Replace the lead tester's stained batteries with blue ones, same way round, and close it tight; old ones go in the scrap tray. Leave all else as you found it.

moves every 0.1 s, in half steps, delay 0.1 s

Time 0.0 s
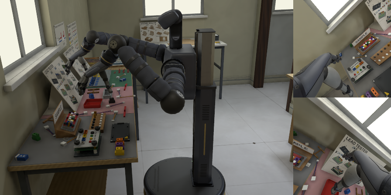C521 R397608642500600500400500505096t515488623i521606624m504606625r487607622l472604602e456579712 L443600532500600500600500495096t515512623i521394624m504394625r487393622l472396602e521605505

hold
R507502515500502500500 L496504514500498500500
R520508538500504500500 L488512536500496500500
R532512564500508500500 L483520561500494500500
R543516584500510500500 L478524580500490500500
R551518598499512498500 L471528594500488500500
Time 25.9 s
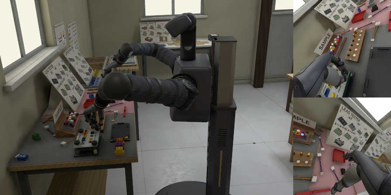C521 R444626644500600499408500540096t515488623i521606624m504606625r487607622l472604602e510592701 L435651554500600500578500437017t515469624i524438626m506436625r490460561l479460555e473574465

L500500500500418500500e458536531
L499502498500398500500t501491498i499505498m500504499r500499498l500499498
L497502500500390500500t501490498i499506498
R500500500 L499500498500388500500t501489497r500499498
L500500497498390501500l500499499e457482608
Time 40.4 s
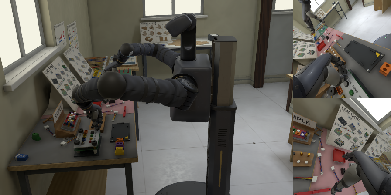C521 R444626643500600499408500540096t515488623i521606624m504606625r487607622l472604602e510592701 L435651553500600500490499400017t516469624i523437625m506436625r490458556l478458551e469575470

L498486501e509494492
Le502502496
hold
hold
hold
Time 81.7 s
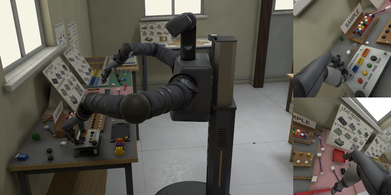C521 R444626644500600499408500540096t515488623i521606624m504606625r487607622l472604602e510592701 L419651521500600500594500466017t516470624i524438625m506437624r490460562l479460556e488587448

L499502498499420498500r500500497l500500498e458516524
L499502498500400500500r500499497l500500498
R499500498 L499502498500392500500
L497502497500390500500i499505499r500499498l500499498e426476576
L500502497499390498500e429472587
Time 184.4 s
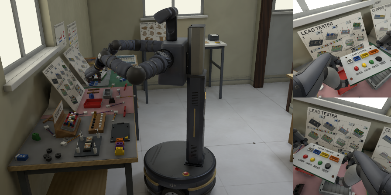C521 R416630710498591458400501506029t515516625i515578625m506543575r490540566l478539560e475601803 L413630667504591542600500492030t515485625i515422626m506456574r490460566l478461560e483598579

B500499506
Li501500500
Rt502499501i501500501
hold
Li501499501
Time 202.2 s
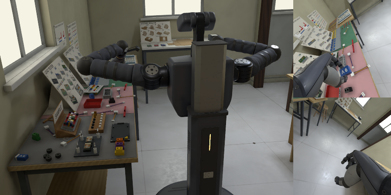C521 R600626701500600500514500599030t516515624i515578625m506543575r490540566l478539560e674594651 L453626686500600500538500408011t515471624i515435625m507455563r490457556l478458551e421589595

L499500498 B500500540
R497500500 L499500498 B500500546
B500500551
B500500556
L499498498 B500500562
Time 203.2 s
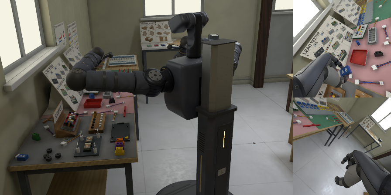C521 R541626706500600500470500596030t516515624i515578625m506543575r490540566l478539560e632594691 L414626629500600500574500433011t515471624i515435625m507455563r490457556l478458551e423589536

B500500581
B500500583
R499500498 L500500497 B500500584
B500500584
B500500583
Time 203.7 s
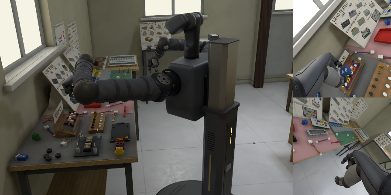C521 R501626694500600500442500582030t516515624i515578625m506543575r490540566l478539560e591594708 L404626581500600500591500459011t515471624i515435625m507455563r490457556l478458551e441589496

Lt502486496 B500500582
B500500581
B500500579
B500500576
R501500502 B500500572
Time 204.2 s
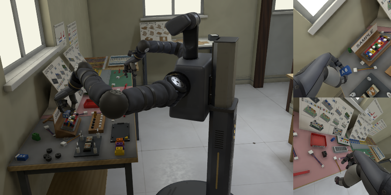C521 R466626670500600500420500560030t516515624i515578625m506543575r490540566l478539560e548594711 L408626533500600500599500489011t515471624i515435625m507455563r490457556l478458551e470589463

B500500568
L500498503 B500500564
B500500559
B500500554
B500500548
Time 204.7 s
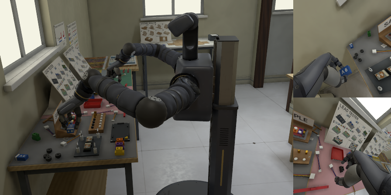C521 R445626644500600500408500539030t516515624i515578625m506543575r490540566l478539560e513594704 L422626498500600500599500513011t515471624i515435625m507455563r490457556l478458551e500589445

R501500502 L501500502 B500500543
B500500536
R501500502 B500500530
L498500501 B500500523
B500500516
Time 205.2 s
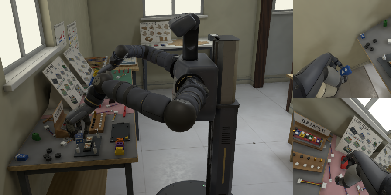C521 R436626628500600500403500525030t516515624i515578625m506543575r490540566l478539560e494594695 L434626479500600500596500527011t515471624i515435625m507455563r490457556l478458551e521589437

R503500503 L498498504 B500500509
L500498503
Le501492502
hold
R500498500
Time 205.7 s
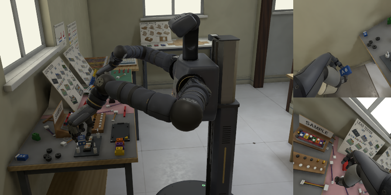C521 R435626625500600500403500523030t516515624i515578625m506543575r490540566l478539560e490594693 L436626476500600500596500530011t515471624i515435625m507455563r490457556l478458551e525588436

hold
hold
R500500474500498500500t499503500i499498500
R497500446500496500500t499505500i499496500
R494500420500492500500t500505500i500496500
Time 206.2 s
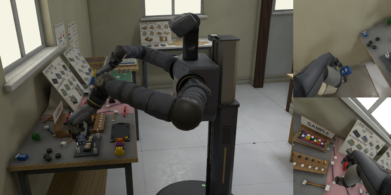C521 R435626621500600499402500522028t515517625i515577625m506543575r490540566l478539560e489594692 L436626477500600500596500530011t515471624i515435625m507455563r490457556l478458551e525588436

R494500404500490500500t501505499i501495499m500500499l500500499
R494500391500490500500t502524494i503476494m500500497r500500498l500500498
R493500384500490500500t500507499i500493499m500500499r500500499l500500499
R492498380500490500500t501520494i502481494m500500498r500500498l501500498
R492498380500488500500t499487503i498513503m500500502r500500501l501500501
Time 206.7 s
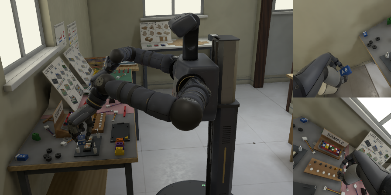C521 R433626593500600500401500513004t516533622i516561623m506543573r490540565l478539559e471591672 L436626477500600500596500530011t515471624i515435625m507455563r490457556l478458551e525588436

R493500381498488501500t499487503
R493500381498488501500
R493500381498488501500i500505501
R493500381498490501500
R492500380498490501500
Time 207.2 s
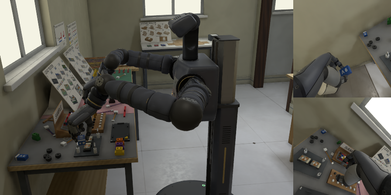C521 R431626560501600500400501502020t515522625i515572625m506543574r490540566l479539559e460588643 L436626477500600500596500530011t515471624i515435625m507455563r490457556l478458551e525588436

R493506381498488501500
R494528391500488503500
R494552407501492502500e507512417
R495572437500494500500
R497580468
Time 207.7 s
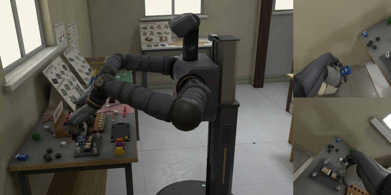C521 R429634531500600501400500493021t515521625i515572625m506543574r490540566l479539559e459589615 L436626476500600500596500530011t515471624i515435625m507455563r490457556l478458551e525588436

R498572491
R498554501
R501530502
R501510502498500501500
hold
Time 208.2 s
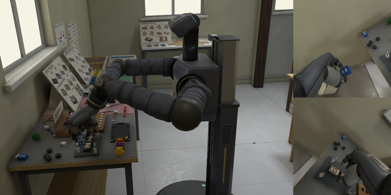C521 R429648528500600500400500492021t515521625i515572625m506543574r490540566l479539560e459596611 L436626477500600500596500530011t515471624i515435625m507455563r490457556l478458551e525588436

hold
R493520501
R490542500
R492548499500502500500e500542497 Le502500499
R496542501e500550497
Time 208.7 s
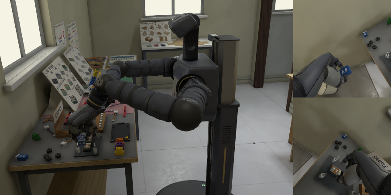C521 R428654528500600500400500492021t515521625i515572625m506543574r490540566l479539560e459599612 L436626477500600500596500530011t515471624i515435625m507455563r490457556l478458551e525588436

R500540500500500500500e502544499
R501534502t500505500i500496500
R500520500t500512500i500489500
Rt500506499i500496499m500500499
R500500500500498500500t500502500i500498500m499500500
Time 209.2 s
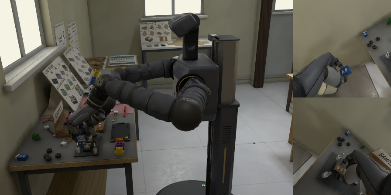C521 R427663528500600500400500493012t515528625i515566626m506543574r490540566l479539560e459608611 L436626477500600500596500530011t515471624i515435625m507455563r490457556l478458551e525588436

Rt501504499i501495499
Rt501510498i501489498m500500498r500501498l500500498
Rt502515496i502485496m501500497r500500497
R501496502t501515496m501500497l501500497
R501484502i502486496m500500497r500500497
R500468500m500500497r500500497l501500497
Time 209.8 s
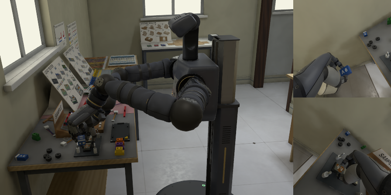C521 R427662528500600500400500492010t515529624i516565625m507543571r490540563l479539557e459608612 L436626477500600500596500530011t515471624i515435625m507455563r490457556l478458551e525588436

R500448500m500500497r500500497
R501430502
R500408510m500500497r500500497l500500498
R497394525
R493406560500502500500m500500497l500501498
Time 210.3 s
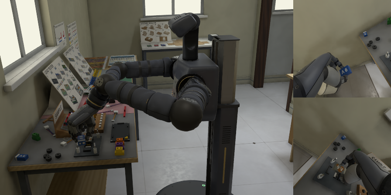C521 R427646529500600500400500492010t515529624i516565625m507543567r491540560l479539554e459599613 L436626476500600500596500530011t515471624i515435625m507455563r490457556l478458551e525588436

R489432597m500500497r499501498
R487464619
R486488631502502499500
R485500634502504499500t502515496m500502499r500502499l500501499 Lt503486496
R487502632
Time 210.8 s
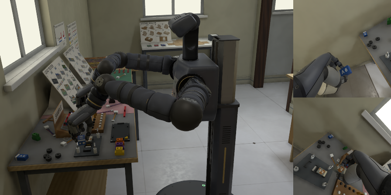C521 R424631555500600500400500493010t515529624i516565625m507543563r490541557l479540552e459591637 L436626477500600500596500530011t515471624i515435625m507455563r490457556l478458551e525588436

R487502632499502498500
R488500634
R487500632502502499500
R486500631
R486500631502502499500
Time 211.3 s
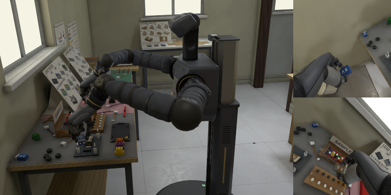C521 R421631591500600500400500495011t515529624i516565625m507545562r490542556l479541551e469594670 L436626477500600500596500530011t517471624i515435625m507455563r490457556l478458551e525588436

R487500632500504500500
R487500632
R487500632502502499500 Lt500486496
R486500631502502499500
R486502631500502500500
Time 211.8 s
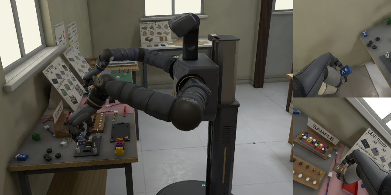C521 R417631628500600500400500498011t515529624i516565625m507545562r490542556l479541551e489597693 L436626477500600500596500530011t517471624i515435625m507455563r490457556l478458551e525588436

R487518627500502500500
R488540615500504500500
R491564580
R494580543
R498576517501500502500
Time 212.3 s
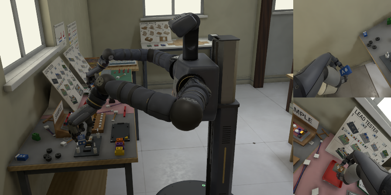C521 R414639659501600500400501500011t515529624i516565625m507545562r490542556l479541551e505602703 L436626477500600500596500530011t516471624i515435625m507455563r490457556l478458551e525588436

R501560504e504508502
R502532499
hold
hold
hold
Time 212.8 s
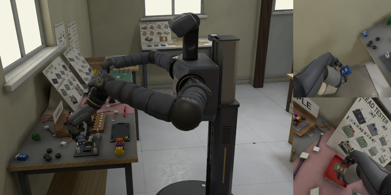C521 R414652661500600500400500500011t515529624i516565625m507545562r490542556l479541551e507604704 L436626477500600500596500530011t516471624i515435625m507455563r490457556l478458551e525588436

R500500500
R500504500
R499520498
R499534496
R499538496
R499532498
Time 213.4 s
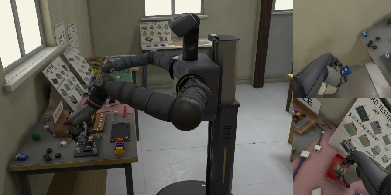C521 R413658660500600500400500500011t515529624i516565625m507545562r490542556l479541551e507605703 L436626477500600500596500530011t516471624i515435625m507455563r490457556l478458551e525588436

R500528500
R500524500t502511497i501489497
R500516500500498500500t500504499i500496499
Rt500499500i500501500
Rt500498500i501502500
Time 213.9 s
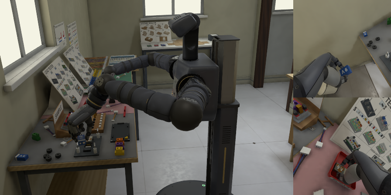C521 R413664660500600500400500499012t515528625i515565625m507545562r490542556l479541551e506607703 L436626477500600500596500530011t516471624i515435625m507455563r490457556l478458551e525588436

Rt500497500i501503500
Rt500497500i500503500
Rt500497500
Rt500497500
Lt500486496
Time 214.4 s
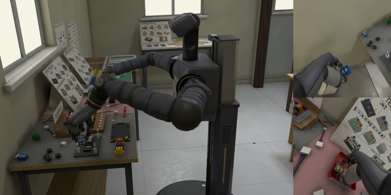C521 R413664660500600500400500499017t515525624i516569626m507545563r490542556l479541551e506607703 L436626477500600500596500530011t516471624i515435625m507455563r490457556l478458551e525588436

Rt500498500
R500498500
R502482499 L499500511500484500500
R502460499 L496504524500460500500
R498442501m500499503r500499502l500499502 L493506539500436500500
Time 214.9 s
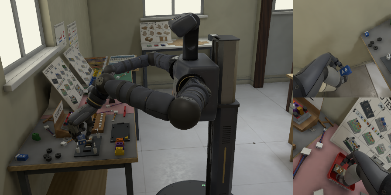C521 R413662660500600500400500499019t515523624i516570626m507545563r490542556l479541551e506607703 L436626477500600500594500534011t515471624i515435625m507455563r490457556l478458551e524587436

R498432501t500501500m500498507r500499504l500499503 L491508552500418500500e400434558
R498436501m500498507 L488508561499404498500e381432582
R501448502m500499507r500499506l501499505 L488508564499394498500e375446600
R500468500m499500505 L487510570499390498500e385448615
R500488500m500500502r500499505l500499504 L487510570500390500500e404446625
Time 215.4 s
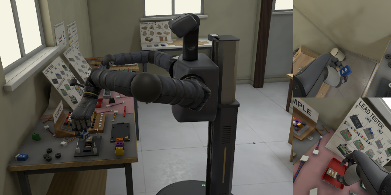C521 R413645660500600500400500499017t515524624i516570626m507543571r490541562l479539556e506603703 L433629493500600500532500595011t515471624i515435625m507455563r490457556l478458551e497572454

Rm500501502r500500502 L489508569500390500500e422456626
Rr500500502l500500502 L489508566500390500500e435482610
L489508566500390500500e443512591
L489510566502390499500e450530572
L488512567503390500500e460536556
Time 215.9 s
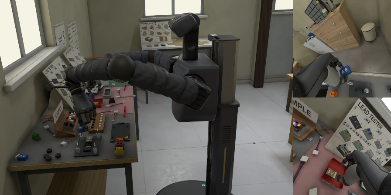C521 R413645660500600500400500499018t515524624i516570626m507544574r490540566l479539560e506603703 L430631512500600499434501575011t515471624i515435625m507455563r490457556l478458551e476565484

L488512564501390502500e471536537
L490530557501402502500e476544515
L491558549503418500500
L496576529503448500500
L498580510503478500500
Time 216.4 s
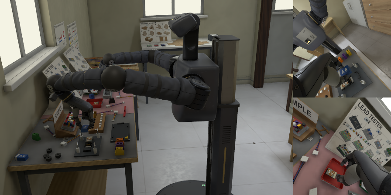C521 R413645660500600500400500499018t515524624i516570626m507544574r490540566l479539560e506603703 L428641528500600500400500496011t515471624i515435625m507455563r490457556l478458551e468576494

L500570500
L500558497501500502500
L500536497
L502514499
hold
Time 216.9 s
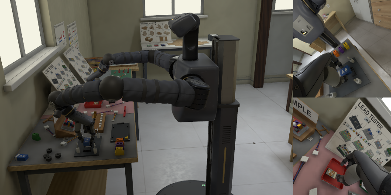C521 R413645660500600500400500499018t515524624i516570626m507544574r490540566l479539560e506603703 L428656528500600500400500492011t515471624i515435625m507455563r490457556l478458551e466585493

L500498500
hold
L497506500
L497516500
L499522498
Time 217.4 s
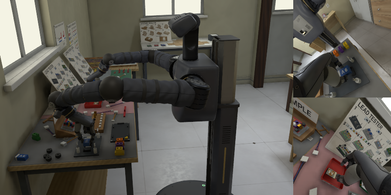C521 R413645660500600500400500499018t515524624i516570626m507544574r490540566l479539560e506603703 L427657528500600501400500492011t515471624i515435625m507455563r490457556l478458551e466586493

L500520500
L500514500
L500510500
L500510500
L500512500
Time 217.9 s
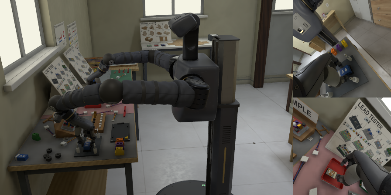C521 R413645660500600500400500499018t515524624i516570626m507544574r490540566l479539560e506603703 L427661528500600501400500492011t515471624i515435625m507455563r490457556l478458551e465588493

L500510500
hold
hold
R499470498 Lt501488497i502512497
R500442490t500498500i499502500 Lt501495499i501505499
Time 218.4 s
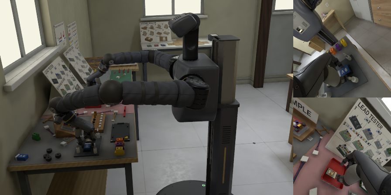C521 R413644660500600500400500499018t515524624i516570626m507544574r490540566l479539560e506603703 L427663528500600500400500492011t515471624i515435625m507455563r490457556l478458551e465589493

R505434459 Lt500501500i500499500
R509444423500498500500e462474479 Lt500502500i500498500
R511466393i500501500 Lt500503500i500497500
R514490375500498500500 L499498498t500503500i500497500
R514500369 L499486498i500498500m500500501
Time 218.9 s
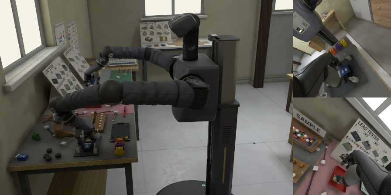C521 R415631642500600500400500498021t515522624i515572626m507544574r490540566l479539560e499598699 L427663528500600500400500492015t515474624i515432625m507455563r490457556l478458551e465589493

R514500369500498500500 L500470500t500502500m500501505r500501502l500500503
R514498369500496500500 L501452502m500502507r500502506l500501503
R516498371 L502436499m500501507r500501505l501502506
R517500370 L500416497500498500500t500501500i500499500m500500506r501503504l501501503e512452498
R516500368500498500500 L500402487500488500500m500499503r501502503
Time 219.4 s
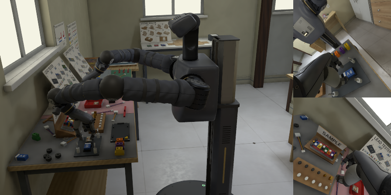C521 R419631606500600500400500496021t515522624i515572626m507544574r490540566l479539560e479596683 L427651528500600501400500492018t515476624i515430625m507457570r490459561l478460556e466584492

R514500369 L501416450500452500500m500500502r500501503l500500502
R514500369500498500500 L502444408500416500500m500500502
R515500366500498500500 L503462384500396500500
R516500368500498500500 L502468379502390499500r500499501l500500501
R517506372500498500500 L503468384502388499500r500499501e594508381
